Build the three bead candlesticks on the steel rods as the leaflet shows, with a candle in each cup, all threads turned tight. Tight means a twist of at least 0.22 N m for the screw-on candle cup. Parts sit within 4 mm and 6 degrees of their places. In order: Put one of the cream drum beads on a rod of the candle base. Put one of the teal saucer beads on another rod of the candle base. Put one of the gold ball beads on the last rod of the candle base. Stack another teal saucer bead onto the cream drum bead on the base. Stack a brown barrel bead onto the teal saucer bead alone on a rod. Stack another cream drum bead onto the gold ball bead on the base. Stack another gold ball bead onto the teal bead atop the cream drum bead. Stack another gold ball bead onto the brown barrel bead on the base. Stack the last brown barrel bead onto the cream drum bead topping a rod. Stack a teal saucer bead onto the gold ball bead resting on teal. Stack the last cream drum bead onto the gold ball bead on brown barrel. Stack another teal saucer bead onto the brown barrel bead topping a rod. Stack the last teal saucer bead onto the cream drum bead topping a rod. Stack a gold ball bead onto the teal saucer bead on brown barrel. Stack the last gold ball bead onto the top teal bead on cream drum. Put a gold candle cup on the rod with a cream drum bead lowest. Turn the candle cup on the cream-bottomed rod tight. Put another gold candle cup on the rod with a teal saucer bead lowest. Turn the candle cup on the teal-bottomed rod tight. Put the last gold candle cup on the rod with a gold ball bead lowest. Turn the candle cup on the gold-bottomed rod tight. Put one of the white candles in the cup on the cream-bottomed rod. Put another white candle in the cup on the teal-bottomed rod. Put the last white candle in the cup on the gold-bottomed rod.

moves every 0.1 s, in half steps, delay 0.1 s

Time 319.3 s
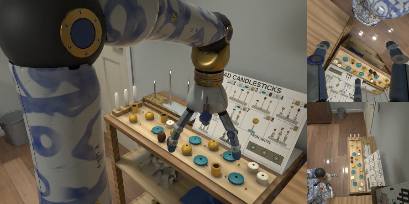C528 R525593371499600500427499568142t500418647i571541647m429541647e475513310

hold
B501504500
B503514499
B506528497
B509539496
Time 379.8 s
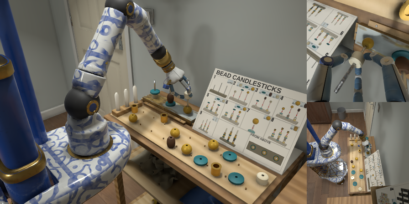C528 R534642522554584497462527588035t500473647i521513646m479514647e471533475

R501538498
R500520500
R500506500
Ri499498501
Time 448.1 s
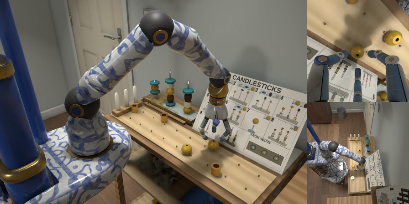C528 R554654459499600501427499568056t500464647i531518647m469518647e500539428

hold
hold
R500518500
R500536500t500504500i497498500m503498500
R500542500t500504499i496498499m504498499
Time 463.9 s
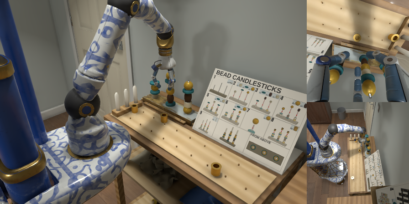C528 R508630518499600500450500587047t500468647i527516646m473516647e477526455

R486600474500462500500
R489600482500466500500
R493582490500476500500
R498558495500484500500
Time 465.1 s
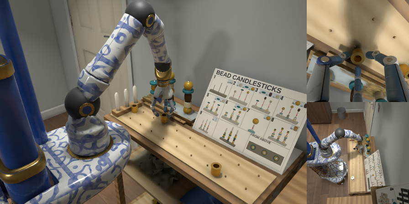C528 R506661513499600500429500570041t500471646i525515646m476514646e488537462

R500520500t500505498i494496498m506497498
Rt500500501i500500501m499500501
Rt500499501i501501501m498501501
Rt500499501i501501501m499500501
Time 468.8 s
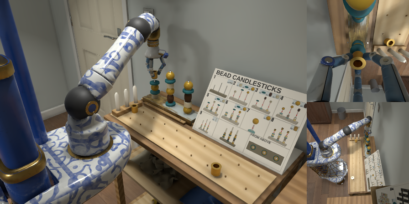C528 R495628567499600499403499477029t500477646i520511646m481511646e483554488

R502504501
R500510500
R501510498502500501500
R500510500
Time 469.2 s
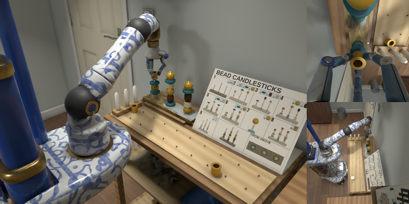C528 R496629567499600500403499477029t500477646i520511646m481511646e483554488

R500510500
R498510499
R500510500
R500508500
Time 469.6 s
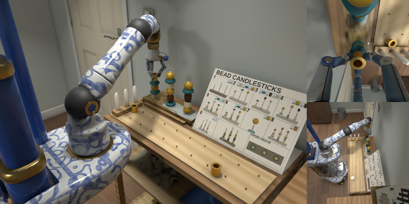C528 R495632567499600500403499477029t500477646i520511646m481511646e484554488

R500498500
hold
hold
Ri490495496m509494495
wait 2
R502500501500542500500
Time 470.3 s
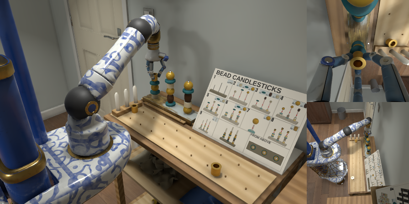C528 R495632567499600500403499477029t500477646i520511646m481511646e484554488

R502500501500588500500t500511496i485492493m514491493
R500500500500608500500t500513494i483491491m517489491
R500500500500610500500i482491491
R500500500500610500500
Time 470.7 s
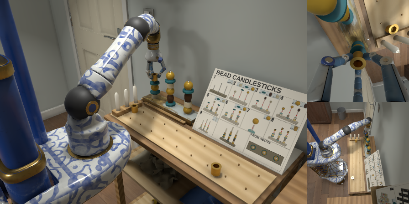C528 R496632567499600500407499535028t500478646i520511646m481511646e481552489

R500498500500610500500
R500498500500610500500m516489491
R500500500500610500500
R500500500500610500500
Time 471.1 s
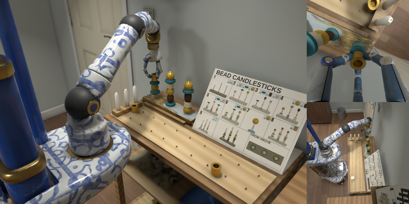C528 R496632567499600500451500587028t500478646i520511646m481511646e477551490

R500500500502610501500
R499500502502610501500
R502500501500610500500
R502500501500610500500
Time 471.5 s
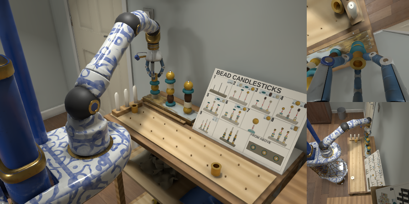C528 R496632567499600500528500596028t500478646i519511646m481511646e473549491

R500500500500608500500
R500500500500608500500
R500500500500610500500e486500507
R500498500500610500500
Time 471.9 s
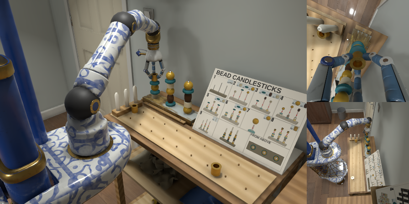C528 R496632567499600500592501539028t500477646i519511645m481510646e469549493

R500498500500610500500
R499500502501610498500
R500500500501610498500
R502498501500608500500
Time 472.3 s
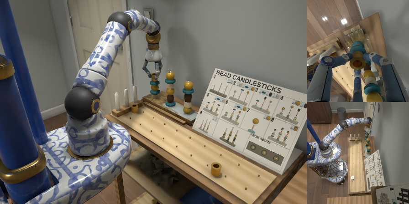C528 R496632567499600500596501471028t500478646i519511645m480510646e466549494

R502500501500608500500
R500500500500610500500
R500500500500610500500t500510496i488492494m514493494
R500500500500610500500t500503499i496497498m505497498
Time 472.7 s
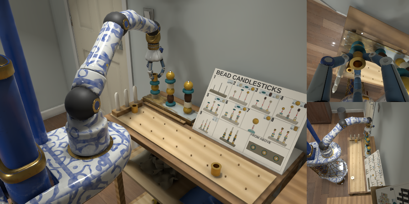C528 R496632567499600500547500411028t500478646i519511645m480510646e462549496

R500500500500596500500t500499500i500501500m499500500
R500500500500520500500t500499500i501501500
R500500500500438500500t500498500i501501500m498500500
R500500500500396500500t500498500
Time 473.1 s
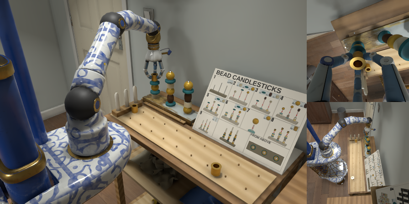C528 R496632567499600500501500400032t500476646i521513646m479511646e460550497

R500500500500386500500m499501500
R500500500500384500500
R501500498500386500500
R500500500500388500500
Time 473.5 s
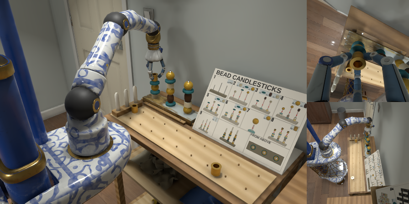C528 R496632567499600500566500425035t500474646i521513646m477512646e463549496

R500500500500386500500i501501500
R500500500500386500500m499501500e526498488
R500498500500388500500i502501500
R500498500500386500500t500499500
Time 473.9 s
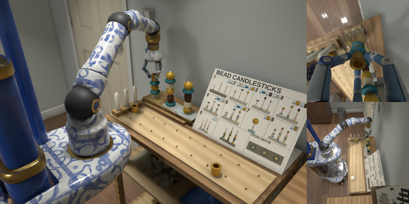C528 R496632567499600499600501497035t500474646i522513646m477512646e467549494

R500500500499386502500m499501500
R500500500499386502500t500498500
R500500500500388500500t500499501i501500501
R498500499500386500500
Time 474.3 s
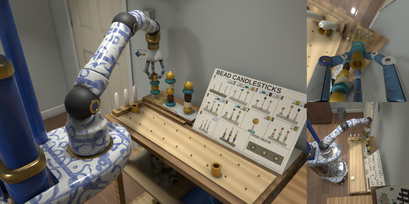C528 R496632567499600499570501571038t500473646i523514646m476513646e471550492

R501500498500386500500
R500500500500386500500
R500498500500388500500
R500498500500388500500
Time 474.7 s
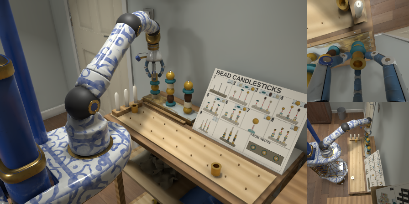C528 R496632567500600500495500600039t500472647i524514647m476513646e475550491

R500500500500386500500
R500500500500386500500
R500500500498386499500
R500500500498386499500e523516493
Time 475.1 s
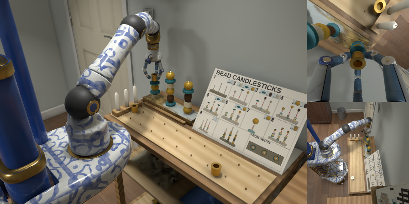C528 R496632567499600500418499557039t500472647i524514647m476513646e480552489

R500500500500386500500
R501500498500388500500
R500498500500388500500
R500500500500386500500
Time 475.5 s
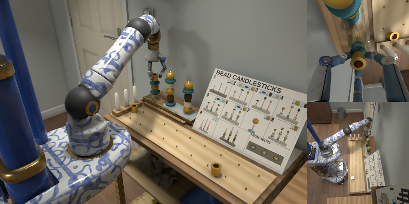C528 R496632567499600500401499488039t500472647i524514647m476514646e484554488

R500500500500386500500t500504500i497498500m502499501
R498500499500388500500t500506500i495497500m504498501
R500500500500394500500t500506500i495497500
R500500500500432500500t500506500i495497500m505497500
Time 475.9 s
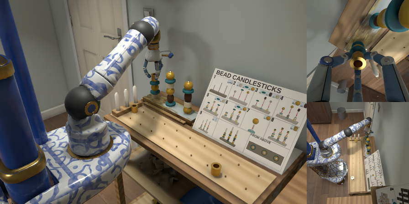C528 R496632567499600500449500414033t500476647i521512647m478513647e487558487

R500498500500474500500t500500499i499499499m503499499
Rt500507497i492494496m509495496
Rt500513494i485490492m516492492
R500500500500508500500m515492493
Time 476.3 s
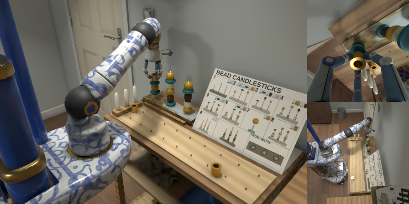C528 R496632567499600500468500405031t500477647i520512647m479511647e488558487

R500498500500546500500
R500498500500586500500t500511495
R500498500500608500500t500512495i484492492m514491493
R500498500500614500500t500513494i482491491m515489492e488490503
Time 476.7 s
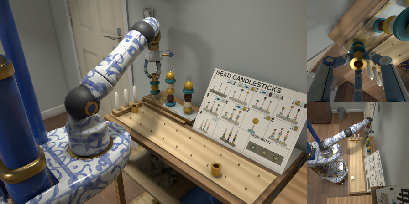C528 R496632567499600500440499420029t500479647i520511647m481512647e486557488

R500498500500614500500t500515493i479490489m517488490
R498498499500614500500m518488490
R498498499500614500500
R498498499500614500500t500515493
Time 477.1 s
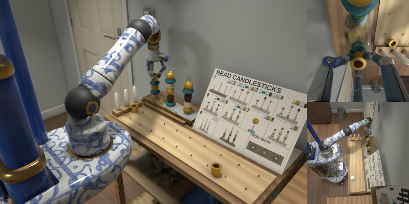C528 R496632567499600500401499489028t500479646i520511647m481512646e483554488

R500498500500614500500
R500498500500614500500
R500498500500614500500
R499498502500614500500
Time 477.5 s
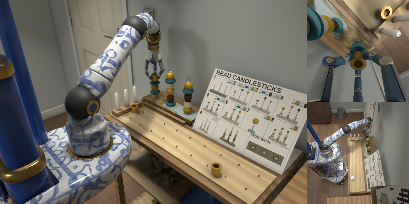C528 R496632567499600500424500565028t500479646i520511647m481512646e479552489

R499498502500614500500
R499498502500614500500
R500498500500614500500
R500498500500614500500
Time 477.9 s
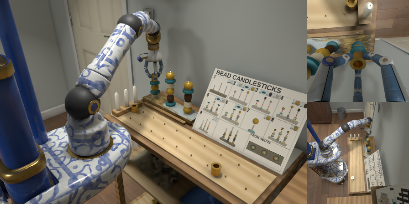C528 R496632567499600499496501600028t500478646i520510646m481511646e475551491

R499498502501614498500i479491489m517488490
R500498500501614498500e487496505
R500498500500614500500
R500498500500614500500
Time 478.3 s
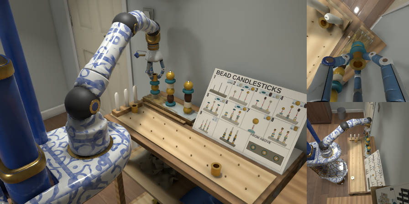C528 R496632567499600499578501563028t500478646i520511646m481511646e471550493

R500498500500612500500
R500498500501612498500
R502498501501614498500
R500498500500614500500
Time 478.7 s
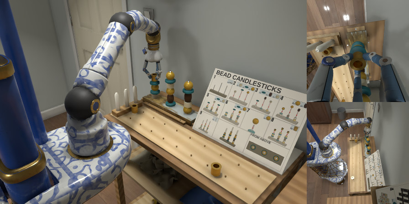C528 R496633567499600500600501497028t500478646i519511646m480511646e468549494

R500498500500614500500
R501498498500614500500
R501498498501614498500
R501498498501614498500t500512495i485492493m514491493
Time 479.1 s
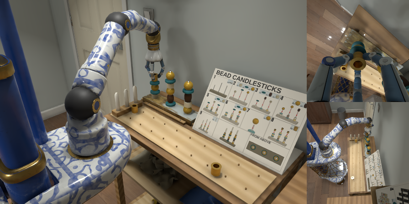C528 R496633567499600500557501418028t500478646i519511646m480511646e462549496

R500498500500614500500t500504499i495497498m505497498
R500498500500598500500t500499500i500501500m499500500
R500498500498522499500t500499500i501501500m499500500
R499500497498440499500t500498500i501501500m498500500
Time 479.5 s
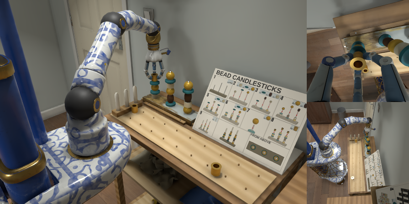C528 R496632567499600500490500401031t500477647i521512647m479512647e459550498

R501500498500396500500t500498500i501501500m498501500
R498500499500386500500t500497499i503501499m497502499
R500500500500386500500t500497499m498502499
R500500500500386500500i502501500m499501500
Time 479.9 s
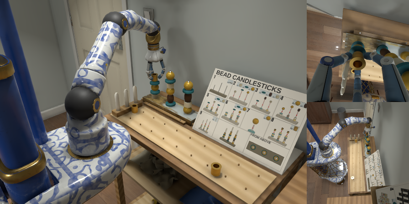C528 R496633567499600500558500418037t500474646i523513646m476513646e463549496

R500498500500386500500t500499500
R498498499500386500500
R500498500499386502500
R500500500499386502500
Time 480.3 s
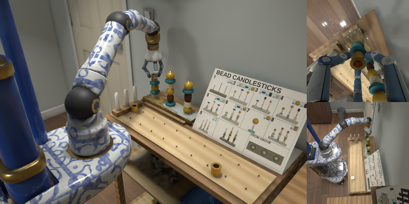C528 R496632567500600500597500477039t500472646i524514647m476514647e466549494

R500500500500388500500
R501500498500386500500e527502488
R500498500500386500500
R502500501500388500500
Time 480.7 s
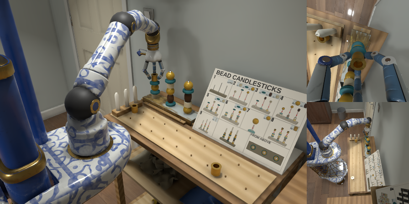C528 R495632567499600500577501564039t500472646i524514647m476514647e472549492

R500500500500386500500
R500500500499386502500
R501500498499386502500
R500500500500388500500
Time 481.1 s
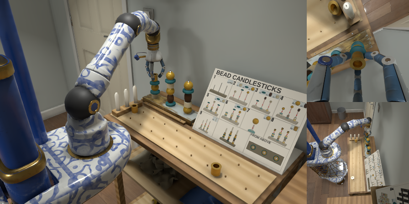C528 R496632567499600500516500599039t500472646i524514647m476514647e475550491

R500498500501386498500
R500500500500386500500
R498500499500386500500
R500500500500386500500
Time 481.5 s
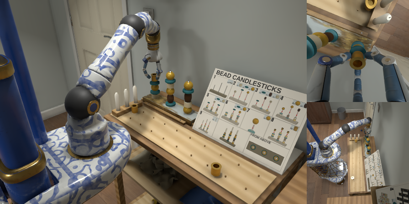C528 R495632567499600500438499579039t500472646i524514647m476514647e479552490

R500498500500388500500
R501500498500388500500
R500500500500386500500
R500500500500386500500e522516495
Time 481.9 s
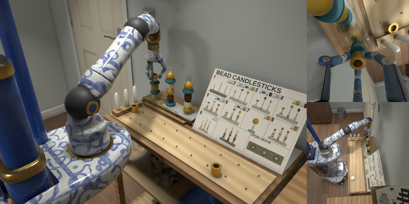C528 R495632567499600500400499509039t500472646i524514647m476514647e482554489

R500500500500386500500
R501500498500386500500t500502501i498498500m503499500
R498498499500386500500t500504501i496497500m505498500
R500500500500394500500t500504500i496497500
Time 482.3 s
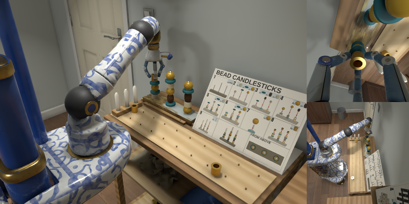C528 R495632567499600499426499433039t500473646i524514647m476513647e486557488

R500500500500432500500t500506500i495498500m504497500
Rt500502499i499499499m501499499
Rt500507497i492495496m508495496
Rt500512494i485491492m516492492
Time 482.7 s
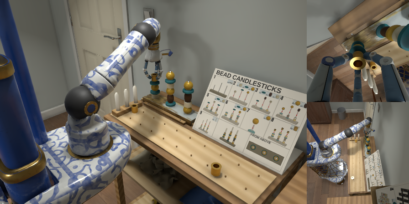C528 R495632567499600499468499405032t500476647i521512647m479511647e488558487

Rt500516493i480488490m520490490
Ri481489490
hold
R499498497m518490491
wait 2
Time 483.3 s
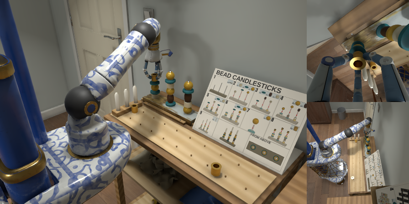C528 R495632567499600499468499405028t500478646i520511646m481511646e488558487

hold
R501498498500544500500
R500498500500590500500
R500498500500614500500
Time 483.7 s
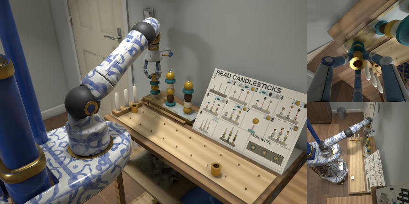C528 R495632567499600499449499414028t500478646i520511646m481511646e488558487

R499498497500616500500e488488501
R499498497500614500500
R499498497500614500500
R500498500500614500500
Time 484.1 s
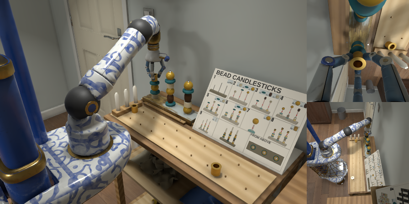C528 R495632567499600500402499479028t500478646i520511646m481511646e485555488

R500498500500614500500
R498498499500612500500
R498498499500612500500
R498498499500614500500
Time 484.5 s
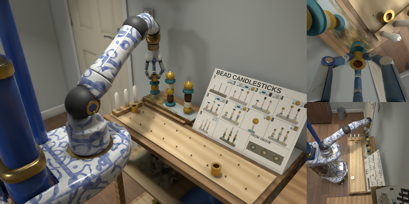C528 R495633567499600500418499557028t500478646i520511646m481511646e481552489

R498498499500614500500
R498498499500614500500
R498498499500614500500
R500498500500614500500
